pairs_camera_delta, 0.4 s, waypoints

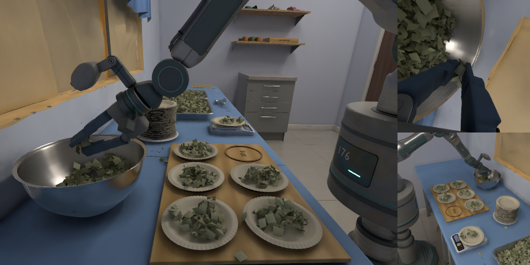R -264 23 490, -82 56 9, -55 -76 -35, 13. Base. Camera 342, 3 -94 -33

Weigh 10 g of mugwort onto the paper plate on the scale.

position x=-2 y=-7 z=+14 rotation rx=-0.1 ry=-0.1 rz=-0.1 grip=-1 | base forward=+0 left=+0 turn_left=+0.0
